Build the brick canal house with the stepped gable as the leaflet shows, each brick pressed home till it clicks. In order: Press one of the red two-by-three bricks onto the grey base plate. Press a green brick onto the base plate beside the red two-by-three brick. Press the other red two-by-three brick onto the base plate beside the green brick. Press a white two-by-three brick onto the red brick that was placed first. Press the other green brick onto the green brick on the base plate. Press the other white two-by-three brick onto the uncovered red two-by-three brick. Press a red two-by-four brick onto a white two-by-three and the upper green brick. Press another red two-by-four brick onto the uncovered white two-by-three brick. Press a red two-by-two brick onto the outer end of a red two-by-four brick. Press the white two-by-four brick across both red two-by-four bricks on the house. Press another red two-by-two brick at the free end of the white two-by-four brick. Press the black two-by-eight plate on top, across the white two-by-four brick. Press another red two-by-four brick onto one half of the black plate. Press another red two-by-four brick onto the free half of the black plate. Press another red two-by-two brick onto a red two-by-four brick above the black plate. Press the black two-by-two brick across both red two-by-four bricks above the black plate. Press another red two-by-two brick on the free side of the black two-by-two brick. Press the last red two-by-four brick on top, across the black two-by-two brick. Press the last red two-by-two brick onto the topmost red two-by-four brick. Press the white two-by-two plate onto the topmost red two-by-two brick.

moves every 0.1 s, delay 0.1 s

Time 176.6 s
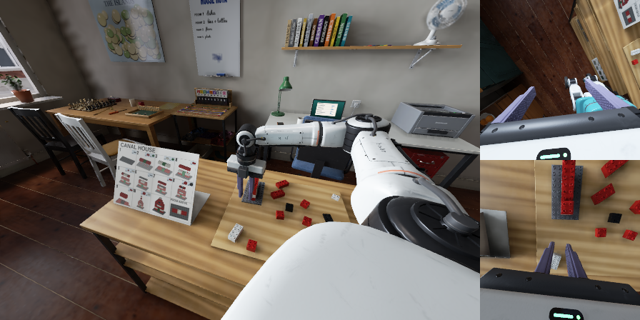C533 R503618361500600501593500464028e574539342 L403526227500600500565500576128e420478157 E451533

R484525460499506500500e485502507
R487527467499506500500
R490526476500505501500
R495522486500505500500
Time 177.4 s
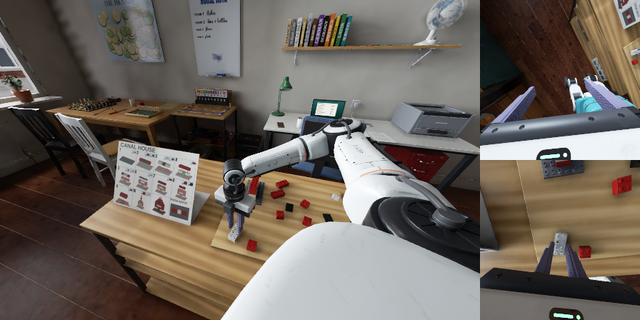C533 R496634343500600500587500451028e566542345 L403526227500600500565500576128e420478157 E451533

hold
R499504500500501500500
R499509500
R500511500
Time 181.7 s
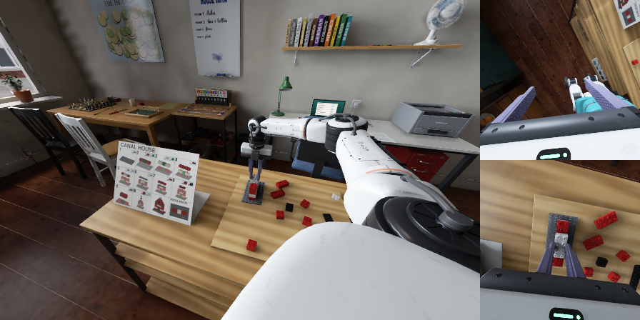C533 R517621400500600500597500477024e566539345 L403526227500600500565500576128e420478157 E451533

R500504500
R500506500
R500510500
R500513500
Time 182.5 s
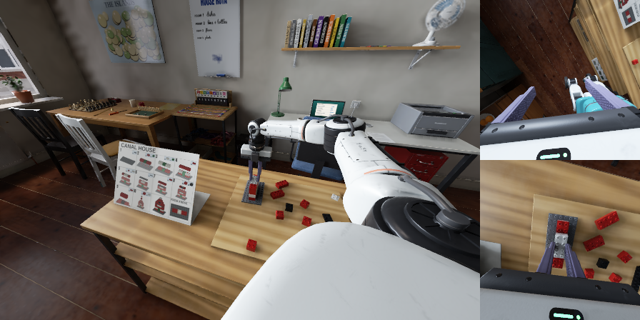C533 R517623401500600501597500477024e566540346 L403526227500600501565499576128e420479158 E451533

R500503500
R500502499
hold
hold
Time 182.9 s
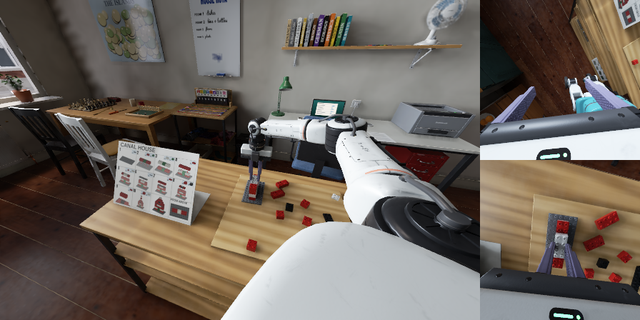C533 R517622400500600501597500477024e566540345 L403526227500600500565500576128e420478157 E451533

R500500500500500500500
hold
hold
hold
R500500500500500500516
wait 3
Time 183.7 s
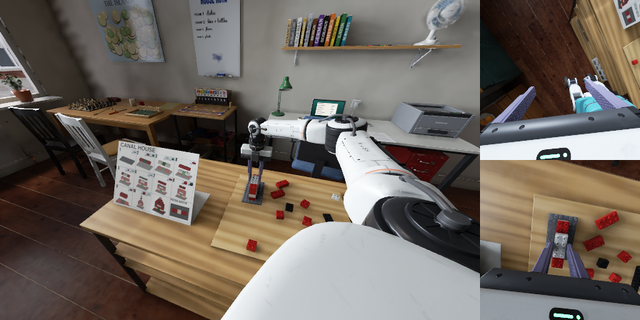C533 R517622400500600501597500477040e567540345 L403526227500600500565500576128e420478157 E451533

R500500500
R501491498
R503481495500499500488
R511479484499498500500
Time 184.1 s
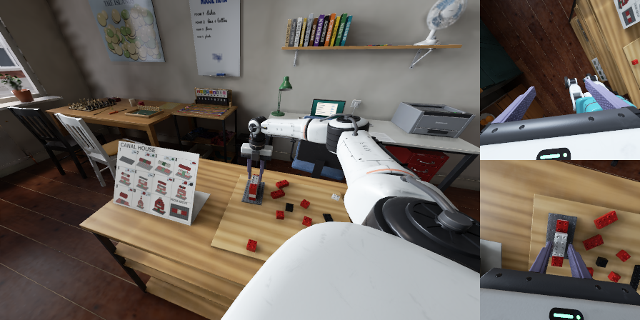C533 R518618399500600501597500477040e569539345 L403526227500600500565500576128e420478157 E451533

R520485471499498500500
R525494464500498500500
R526503462499498500500
R526511462499498500500
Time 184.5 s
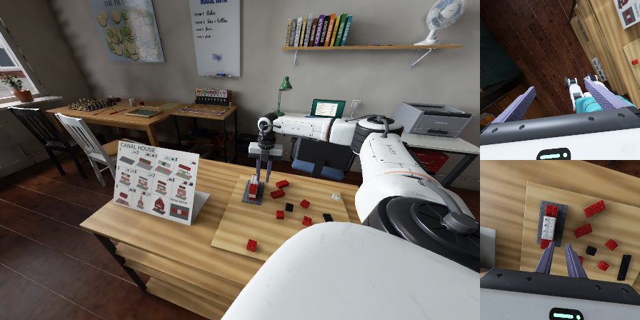C533 R528615385500600501598500481028e585538337 L403526227500600500565500576128e420478157 E451533

R526516463499498500500
R525521464499498500500
R523525466499498500500
R519527473499498500500
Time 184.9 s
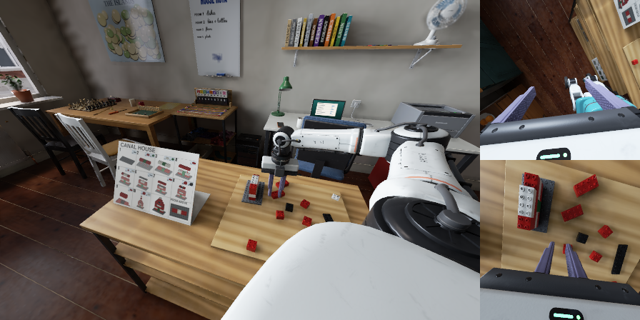C533 R538624370500600501599500484028e598539326 L403526227500600500565500576128e420478157 E451533

R514527479499498500500e510502488
R509522488500498500500e504502494
R504516494500498500500e500501499
R501509498e498500501
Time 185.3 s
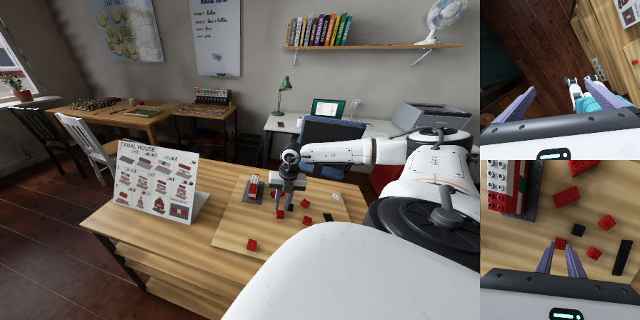C533 R543633364500600501599500487028e601539323 L403525227500600500565500576128e420478157 E451533

Re499500500
hold
R500500500
R500501500
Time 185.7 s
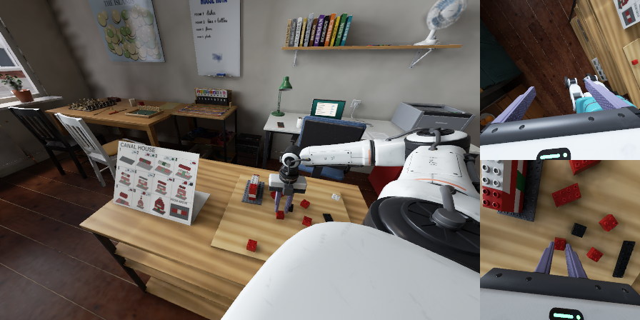C533 R543634363500600500599500487028e600539323 L403526227500600500565500576128e420478157 E451533

R500504500500499500500
R499508500
R499510500
R500510500
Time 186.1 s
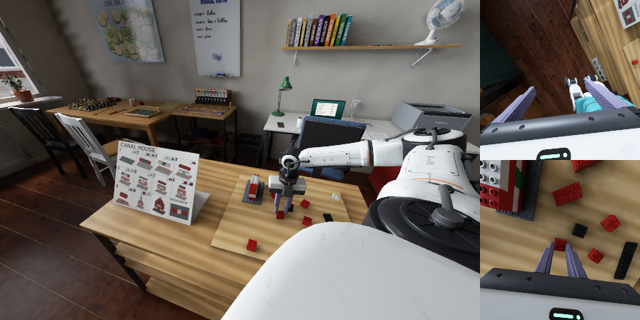C533 R543636363500600500599500488028e600539324 L403526227500600500565500576128e420478157 E451533

R500507500
R500503500
hold
R500503500500500500471
hold
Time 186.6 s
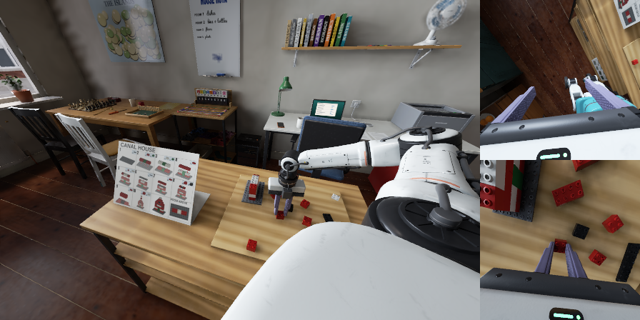C533 R543638364500600500599500488028e599539325 L403526227500600500565500576128e420478157 E451533

hold
hold
hold
hold
R500491500
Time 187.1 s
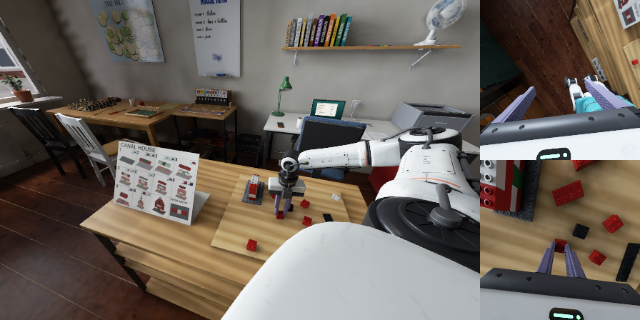C533 R543638364500600500599500488024e599539325 L403526227500600501565499576128e420478157 E451533

R498478503
R492470516500501500500
R487470530499502500500
R483473538499502500500
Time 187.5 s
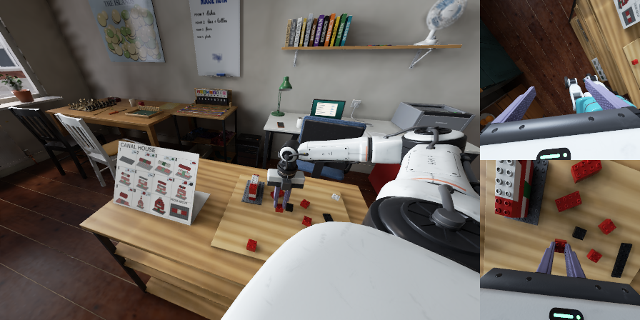C533 R540629368500600501599500487024e599539325 L403525227500600500565500576128e420478157 E451533

R482476539500502499500
R481477540501502500500
R481478541501503500500
R482480542
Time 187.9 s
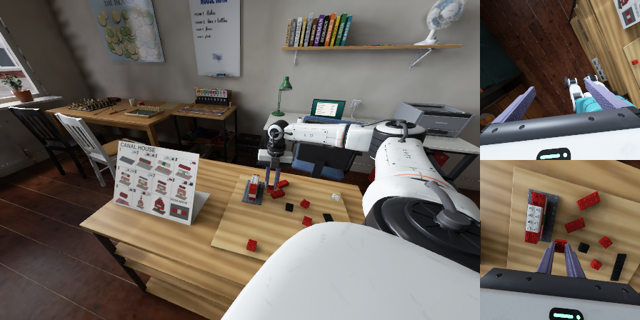C533 R532617388500600499598500483024e585539336 L403526227500600500565500576128e420478157 E451533

R481483543501502500500e462494521 Le500500500
R480486544501502500500
R481490543501502499500
R485504534501503499500
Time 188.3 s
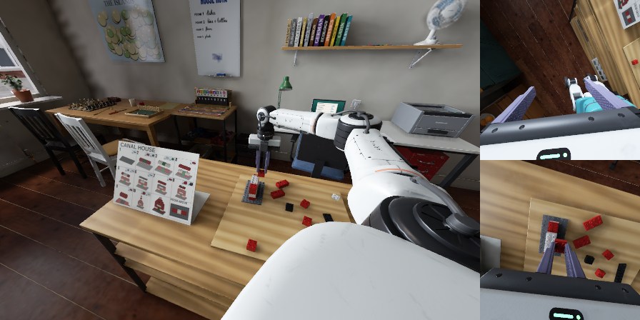C533 R524611404500600499598500480024e572537343 L403526227500600500565500576128e420478157 E451533

R490515525
R496520514
R500520505501501500500
R501513501
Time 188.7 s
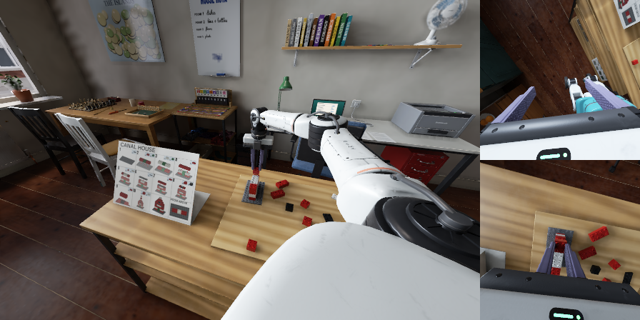C533 R520617413500600500598499478024e556539348 L403526227500600500565500576128e420478157 E451533

R500504500
hold
hold
R500501499
R500503498500499500500
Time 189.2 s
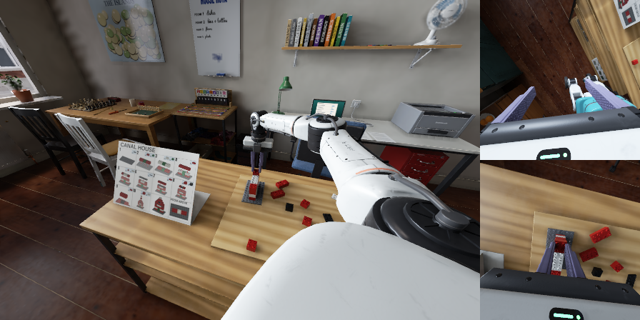C533 R520619413500600500597500477024e556540348 L403526227500600500565500576128e420478157 E451533

R500504498
R499504499
R499503499
R499502500
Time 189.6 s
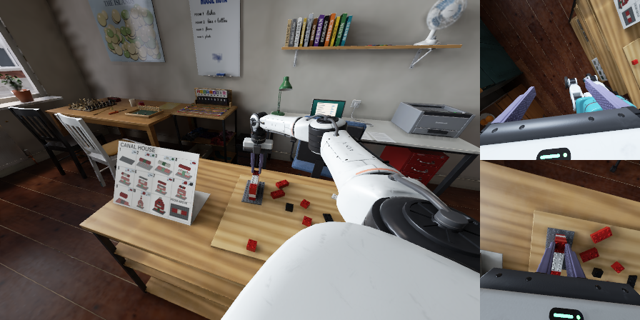C533 R520620412500600500598500478024e556541348 L403526227500600500565500576128e420478157 E451533

R500503500
R500505500
R500508500
R500510500
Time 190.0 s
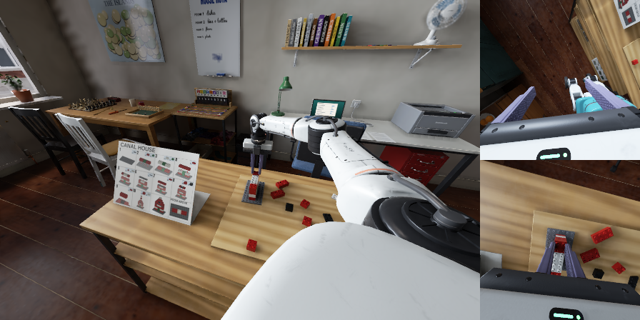C533 R520622413500600500598500478024e556541348 L403526227500600501565500576128e420478157 E451533

R500510500
hold
R500505500
R500503500
R500502500
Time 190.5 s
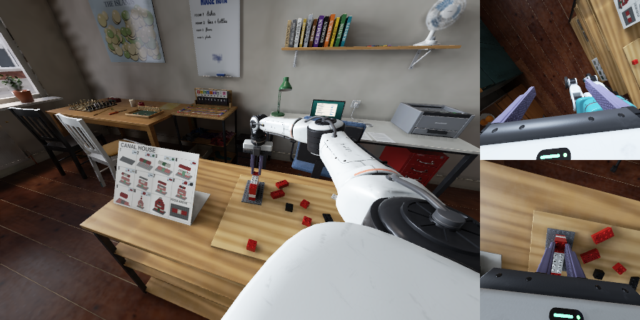C533 R520622413500600500598500478024e556542348 L403526227500600501565499576128e420478157 E451533

hold
hold
R500500500
hold
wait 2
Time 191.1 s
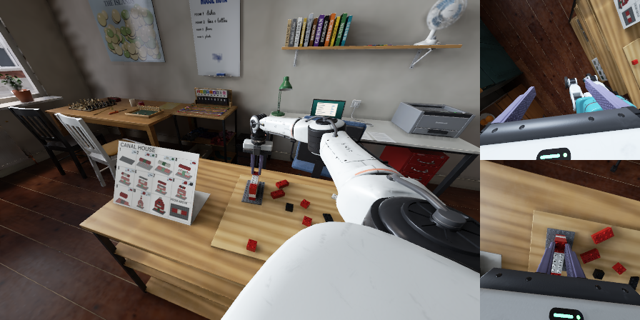C533 R520622412500600500598500478024e556541348 L403525227500600500565500576128e420478157 E451533

R500500500500500500516
hold
hold
hold
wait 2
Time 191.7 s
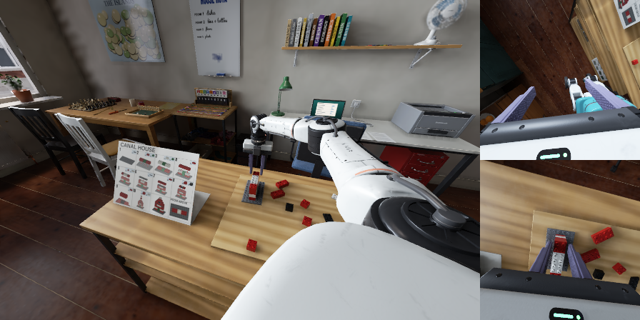C533 R520622412500600500598500478040e556541348 L403526227500600500565500576128e420478157 E451533

R500496499
R502485498
R509477493500499500488
R522476482
R532483473500498500500
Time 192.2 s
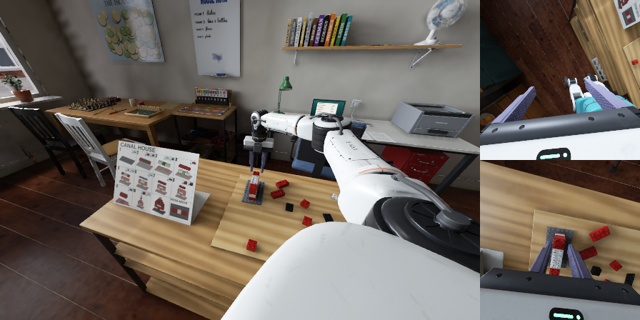C533 R522617411500600500598500479040e560539347 L403526227500600500565500576128e420478157 E451533

R537493468
R539501467499498500500
R539506467499498500500
R539509467499498500500
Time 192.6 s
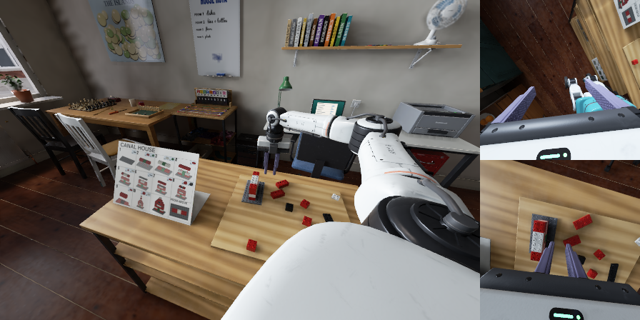C533 R537612398500600501598500481028e582538338 L403526227500600500565500576128e420478157 E451533

R538511467499498500500
R538512468499498500500
R538514468499498500500e530503467
R537515468499498500500e527504465
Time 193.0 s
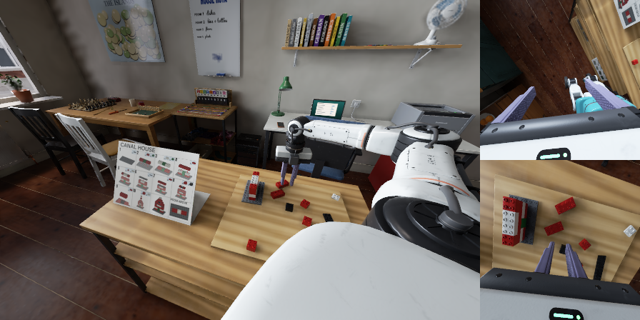C533 R556617382500600501599500485028e603539321 L403525227500600500565500576128e420479157 E451533

R537515469499498500500e524503466
R537516469499498500500e522499465
R537517469499498500500e520499463
R536518469e517499464
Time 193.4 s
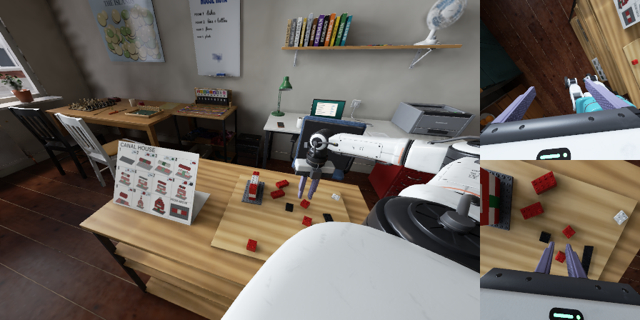C533 R570623370500600501599500488028e611539309 L403525227500600500565500576128e420478157 E451533

R536519470500498500500e514498465
R535519471500498500500e511498468
R530517474500498500500e508499471
R524515479500498500500e505500478
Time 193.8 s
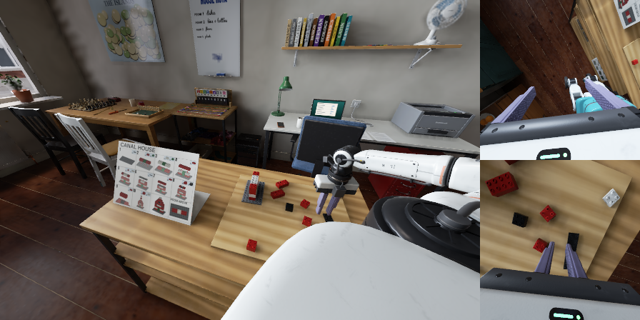C533 R586632357500600500600500490028e617539293 L403525227500600500565500576128e420478157 E451533

R516512486500498500500e503500486
R510509493e501502494
hold
R501501499
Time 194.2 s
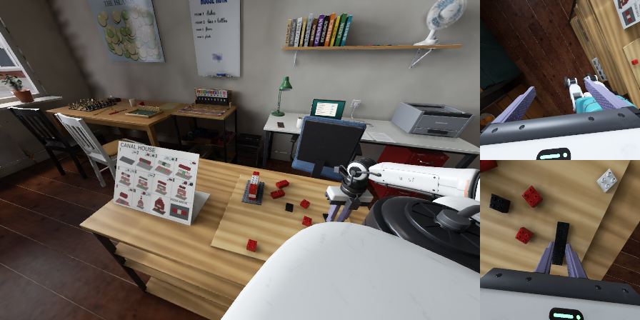C533 R593637350500600501600500493028e619539286 L403526227500600500565500576128e420478157 E451533

hold
hold
R499504500
R498508500
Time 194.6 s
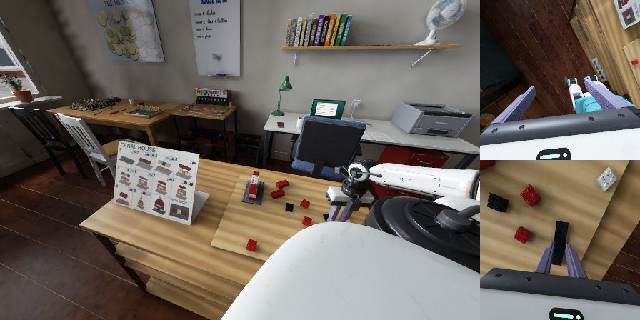C533 R594638350500600501600500493028e619539286 L403526227500600500565500576128e420478157 E451533

R498510500
R499509500
R500506500
hold
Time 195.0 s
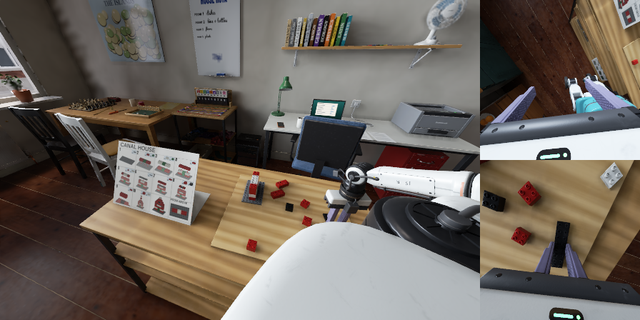C533 R593641350500600500600500493028e619540288 L403526227500600500565500576128e420478157 E451533

hold
R500502500500500500471
hold
hold
hold
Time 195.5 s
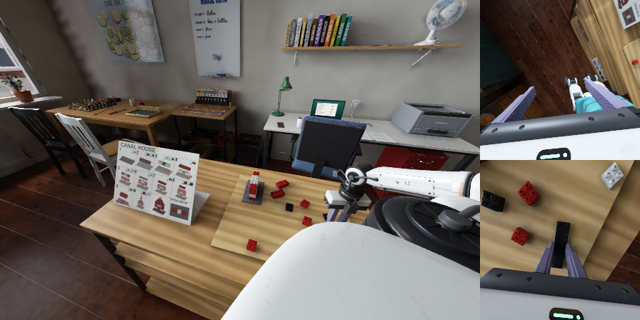C533 R593641350500600501600500493024e619540288 L403526227500600500565500576128e420478157 E451533

hold
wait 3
R498489501
R494476504500501500500
R480473514e497498512
